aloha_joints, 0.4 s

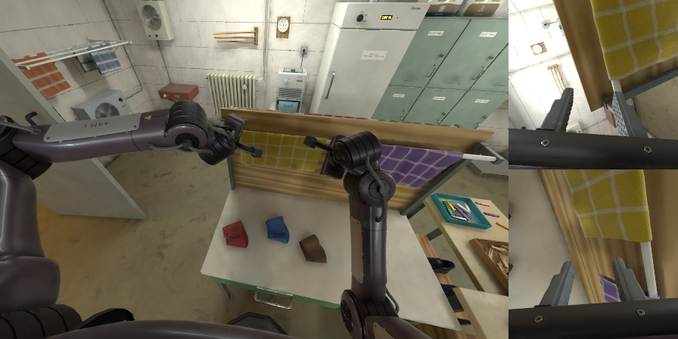R joints 23 1 -8 119 -18 -100 -52, 580 -158 1278, 67 -2 -74, 72 -22 66, 46. L joints 104 49 -96 119 -54 -53 32, 617 135 1347, 93 -3 -36, -32 36 -87, 46. Torso joints 937. Base. Head 9 45. Camera 137 13 1651, 70 11 -71, 15 -99 0
[1.810, 0.854, -1.680, 2.085, -0.948, -0.918, 0.564, 0.42, 0.400, 0.015, -0.145, 2.079, -0.309, -1.747, -0.904, 0.41, 0.937, 0.000, 0.000, 0.000, 0.149, 0.779]

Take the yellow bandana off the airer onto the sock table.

[1.762, 0.863, -1.654, 2.086, -0.892, -0.980, 0.761, 0.42, 0.476, -0.024, -0.124, 2.063, -0.364, -1.782, -1.039, 0.41, 0.936, 0.000, 0.000, 0.000, 0.149, 0.779]
